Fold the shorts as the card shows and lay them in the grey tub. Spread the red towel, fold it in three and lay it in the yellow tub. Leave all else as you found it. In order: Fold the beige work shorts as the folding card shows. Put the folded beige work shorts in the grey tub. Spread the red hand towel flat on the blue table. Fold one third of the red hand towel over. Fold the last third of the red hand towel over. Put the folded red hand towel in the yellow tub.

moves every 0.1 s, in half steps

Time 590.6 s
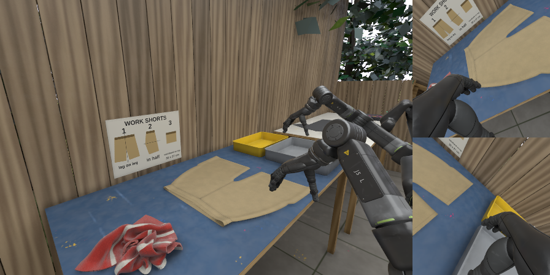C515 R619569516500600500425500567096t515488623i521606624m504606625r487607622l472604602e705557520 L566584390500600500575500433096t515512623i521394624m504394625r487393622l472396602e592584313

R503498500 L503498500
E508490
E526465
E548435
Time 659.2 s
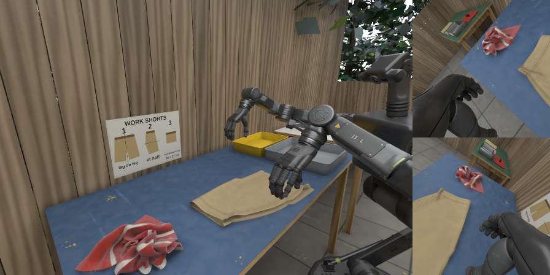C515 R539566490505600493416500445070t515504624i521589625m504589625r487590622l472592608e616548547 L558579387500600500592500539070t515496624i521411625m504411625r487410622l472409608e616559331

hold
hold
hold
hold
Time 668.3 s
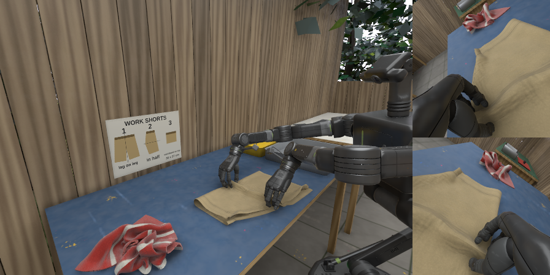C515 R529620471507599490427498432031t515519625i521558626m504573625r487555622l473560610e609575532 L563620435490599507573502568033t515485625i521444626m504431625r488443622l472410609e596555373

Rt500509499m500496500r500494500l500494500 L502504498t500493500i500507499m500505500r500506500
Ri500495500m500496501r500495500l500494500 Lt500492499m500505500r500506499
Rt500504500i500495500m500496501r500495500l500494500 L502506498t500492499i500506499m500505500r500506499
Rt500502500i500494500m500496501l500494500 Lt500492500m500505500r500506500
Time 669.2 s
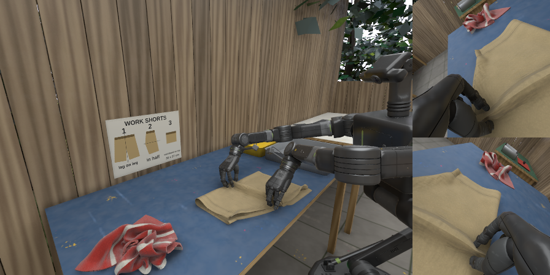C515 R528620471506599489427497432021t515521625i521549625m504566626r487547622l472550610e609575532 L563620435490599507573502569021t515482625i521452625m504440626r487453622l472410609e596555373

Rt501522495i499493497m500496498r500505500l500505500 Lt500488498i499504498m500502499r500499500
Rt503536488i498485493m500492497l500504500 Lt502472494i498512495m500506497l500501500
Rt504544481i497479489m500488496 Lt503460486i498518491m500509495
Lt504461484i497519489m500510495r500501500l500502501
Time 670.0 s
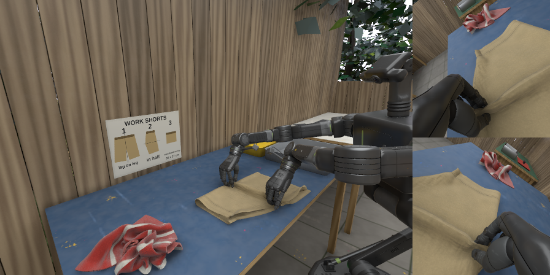C515 R529620471506599489427497432006t517534624i521551626m504558623r487550622l472551610e609575532 L563620435489599507573503569003t516468623i521452625m504450623r487452622l472414610e596555373

Rt504538482m501493498 L502508498t504466484m501506497
Ri497475487r501498500 Ll500501500
Rt504538481m500493497 L502506498
hold
Lt504466484m500506497
hold
hold
hold
hold
hold
R502508502
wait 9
R502510500 L502508498
hold
R502508500 L502506498
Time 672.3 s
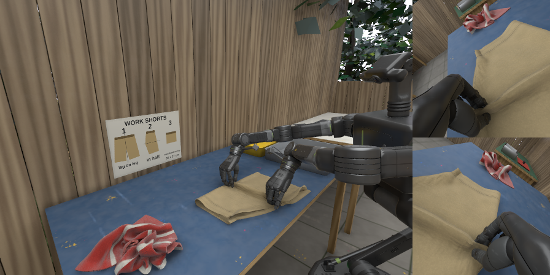C515 R529620471506599490427498432005t517534624i521552626m504557623r488548622l473549609e609575533 L563620435489599507573503568002t516468623i521452625m504450623r487452622l472414610e596555373

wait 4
R502504500 L502502498
R502498500 L502496498
R500490500 L502488498m501507497
R502480500 L502478498t504466484
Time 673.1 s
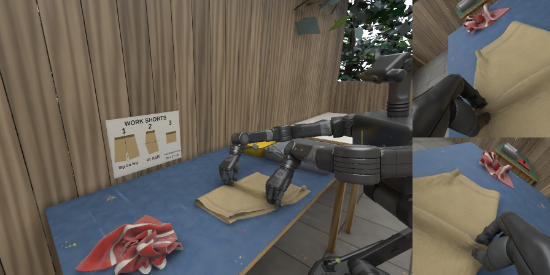C515 R528619472507599490427498432004t517535624i521552626m504556623r488548622l473549609e609575533 L563618435490599507573502568002t516468623i521451625m504450623r487452622l472414610e596554373

R502472500 L502470498
R502466500 L502466498t504465484
R502464500t504537481 L502466498
R502466500 L502468498
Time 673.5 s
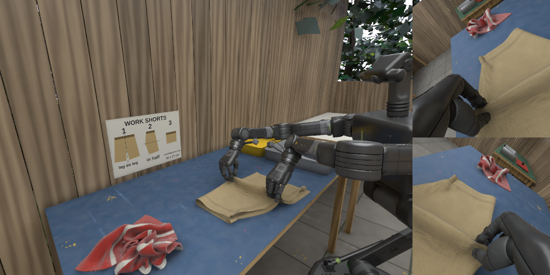C515 R528612472507599490427498432004t517535624i522552626m504556623r488548622l473549609e609572533 L563612435490599507573502568002t516467623i521451625m505450623r487452622l472414610e596551372

R502466500 L502468498
R502466500 L502468498
R502466500 L502468498502500498500e504474496
R502466498 L502468498e504466502
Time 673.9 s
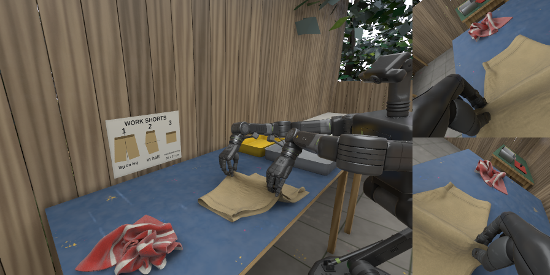C515 R528605472507599490427498432004t517535624i522552626m504556623r488548622l473549609e608569533 L563605435491599508573501569002t516467623i521450625m505450623r487452622l472414610e597547371

R502466498 L502466498500500500500m500508496e506460502
R502468500502498498500 L502468500e506466502
R502468500 L502470500
R502474498500500500500 L502474498
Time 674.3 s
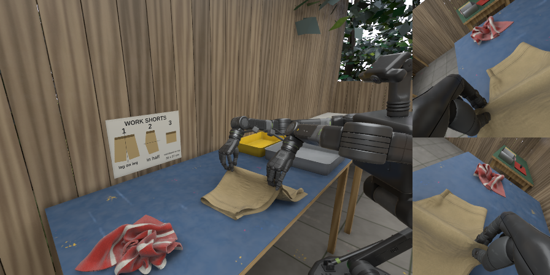C515 R529599472508599491427499431004t517535624i522552626m504556623r488548622l473549609e607565532 L563599435490599507573502568002t516467623i521450625m505450623r487452622l472414610e598540372

R502478500 L502478498
R502484500 L502484498
R502490500
L502496498
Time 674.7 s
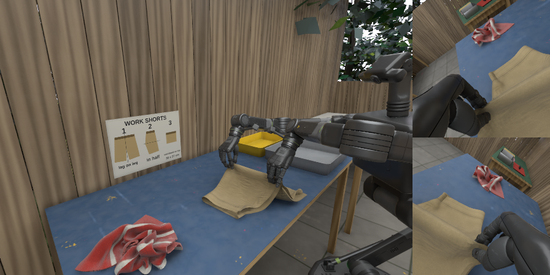C515 R528597472507599490427499431004t517535624i522552626m504556623r488548622l473549609e607564533 L563596435491599507573502569002t516467623i521450625m505450623r487452622l472414610e599539371

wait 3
R502496498 L502496500
R504492498 L502494500
R504488498 L504490500e502488504
R502486500 L504486498t504465483e504482504
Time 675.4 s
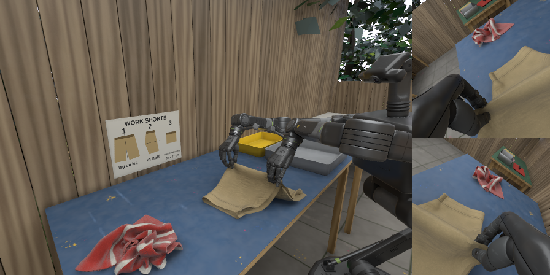C515 R529596472507599490427499431004t517535624i522552626m504556623r488548622l473549609e607564533 L563596435491599507573502569002t516467623i521450625m505450623r487452622l472414610e599538372

R502484500 L502482498e506478500
R502478498 L502480498e506478502
R504478498 L502478498e506480500
R502474498 L502476498
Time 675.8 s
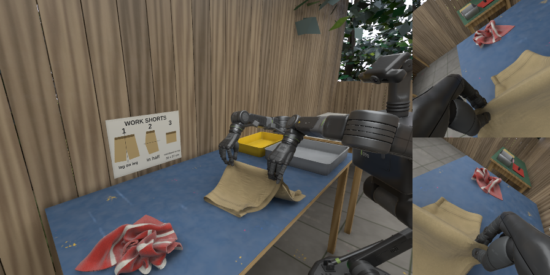C515 R529592472507599490427499431004t517535624i522552626m504556623r488548622l473549609e607562532 L563592435491599507573502568002t516467623i521450625m505450623r487452622l472414610e600533372

R502472500 L502472498
R502470500 L502470498
R502466500 L502466498500502500500
R504464500500502500500 L502464498
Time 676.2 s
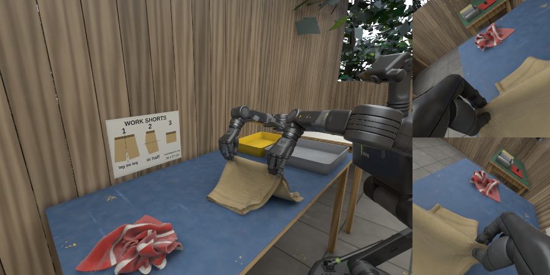C515 R528586472507599490427499431004t517535624i522552626m504556623r488548622l473549609e606559531 L563586435491599507573502568002t516467623i521450625m505450624r487452622l472414610e601530371

R504462500e500478498 L502462498e512468502
R504460500500500502500e498476498 L502462498e514456506
R504462500e498480496 L502462500e512464504
R502464500500502500500 L500464500500502500500
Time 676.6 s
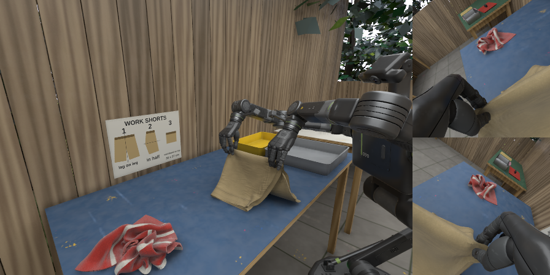C515 R529578472507599490427498432004t517535624i522552626m504556623r488548622l473549609e606554531 L563578435491599507574502568002t516467623i521450625m505450624r487452622l472414610e604523372

R502464498 L500464498
R504464498500502502500 L500464496500502502500
R504464500498502502500 L502464496
R504464502 L502466498498502500500
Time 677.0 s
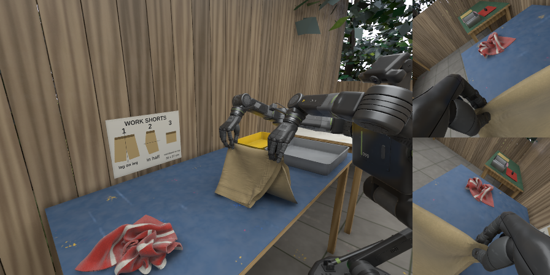C515 R529571472506599489426497433004t516535624i522552626m504556623r488548622l473549609e606551531 L563571434490599508575503567002t516467623i521450625m505450624r487452622l472414610e606520371

R504466500500502500500 L502466498498502500500
R504468500500504500500 L500468498500504502500
R506466502500506502500 L498468494500506502500
R508464504498508502500 L494466492498510502500
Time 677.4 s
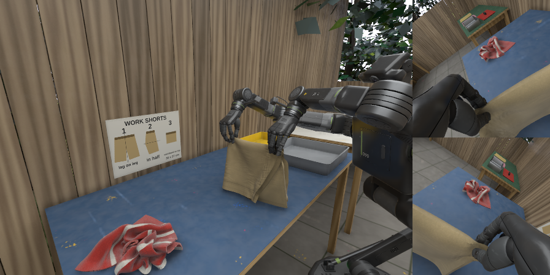C515 R529565473505599488424497435004t516535624i522552626m504556623r488548622l473549609e607548530 L562565434490599507576503564002t516467623i521450625m505450624r487452622l472414610e607517370

R510466504498512502500 L490464488498512502500
R510466504498516504500 L488466486498516504500
R512468504498520504500 L484468484498520504500e511490478
R512470506498522504500 L482470485498522504500
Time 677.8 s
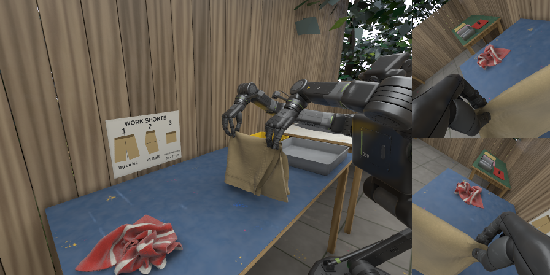C515 R531558474502599486417494445004t516535624i522552626m504556623r488548622l473549609e608545533 L559558432488599507583506555002t516467623i521450625m505450623r487453622l472414610e609516366

R514470504498522504500 L479470483498522504500
R514474504498522504500 L479474483498522504500
R512476502498520504500t504537481 L478476485498520504500
R512480502500520502500e508480508 L480480487500520504500
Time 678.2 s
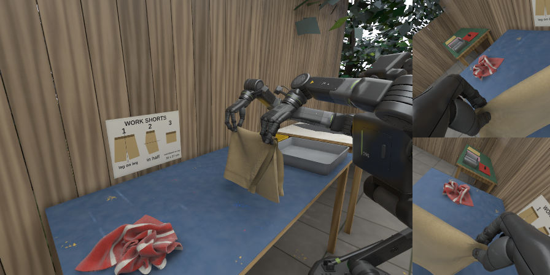C515 R533553474496599485409490459004t516536624i522552626m504556624r488548622l473549609e611543537 L554553428487599507591510541002t517467623i521450625m505450623r487453622l472414610e611516361

R512482502500518502500 L480484487500520502500
R512482500498518504500 L480484487500518504500e497518480
R510486498498518504500 L480486487498516504500
R508486498500518504500r500498499 L480488489498518504500
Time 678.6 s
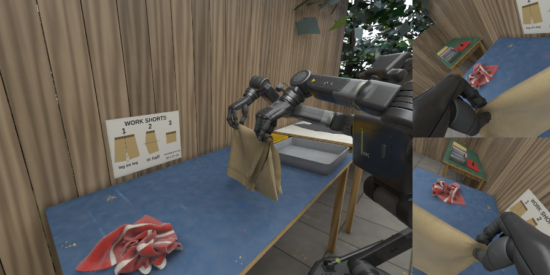C515 R535550475492598485405488472004t515536624i522552626m504556624r488549622l473549609e613540539 L549550426486599508595512528002t517467623i521450625m505450623r487453622l472414610e611518356

R508486496500518502500 L478488489500518504500
R508488496500518502500 L478486489500518504500
R508490494500516502500 L478488489500516502500
R508490494500516504500 L478490489500516502500
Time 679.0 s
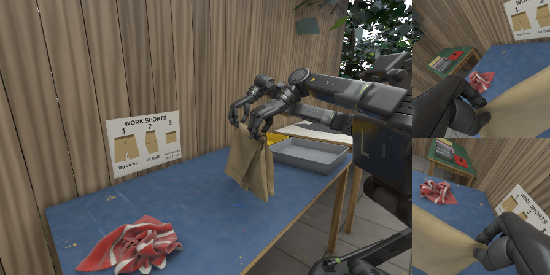C515 R536548474488598486402486483004t515536624i522552626m504557624r487549622l473549609e613537538 L544548424485598509598514516002t517467623i521450625m505450623r487453622l472414610e611521353

R506490494500514504500 L480492491500516504500
R506492494500514502500 L482492491500514504500
R506494494500512502500 L484494492500512502500
R506494494500510502500 L484494492500510502500
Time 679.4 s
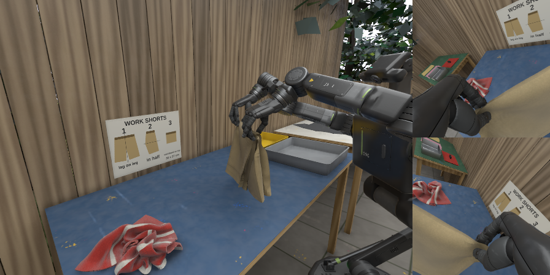C515 R536547473485598487401484495004t515536623i522552626m504557624r487549622l473549609e613536537 L539547422484598511599516504002t517467623i521450626m505450623r487453622l472414610e611523351

R504496496500510502500 L486496494500510502500
R504496496500508500500 L490496496500508502500
R504496498500506500500 L494496498500506502500
R504496498500506502500 L494496496500506502500
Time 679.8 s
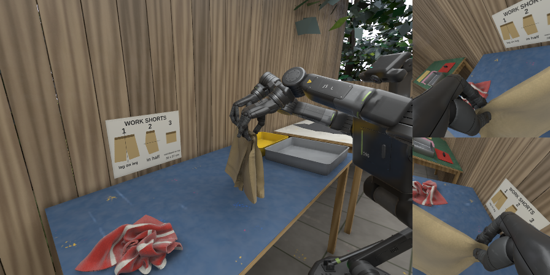C515 R536547472483598488401483501004t515536623i522552626m504557624r487549622l473549609e612535536 L536547421483598512599517498002t517467623i521450626m505450623r487453622l472414610e611525351

hold
R502496498500502500500 L498498498500502500500
R502496500
hold
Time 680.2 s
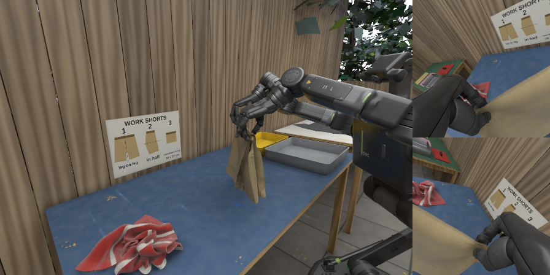C515 R536547471483598488402483503004t514536623i522552626m504557624r487549622l473549609e612535536 L535547421484598513598517496002t517467623i521450626m505450623r487453622l472414610e610525350

hold
hold
hold
R504498502 L504496502
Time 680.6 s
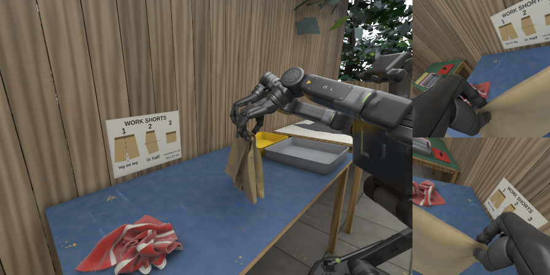C515 R537547471483598488402483503004t514536623i522552626m504557624r487549622l473549609e612535536 L535547421484598513598517496002t517467623i521450626m505450623r487453622l472414610e610525350

hold
hold
L504496500
hold
hold
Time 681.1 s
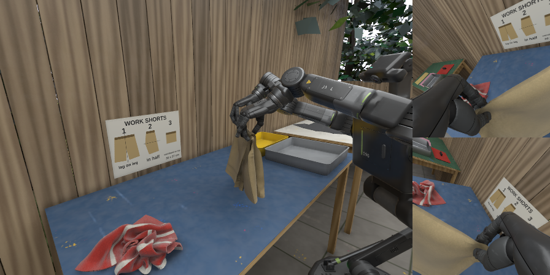C515 R537547472483598488401483503004t514536623i522552626m504557624r487549622l473549609e612535536 L535547421483598513598517496002t517467623i521450626m505450623r487453622l472414610e611525350

hold
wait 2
B498498495
B493495486
B486490475
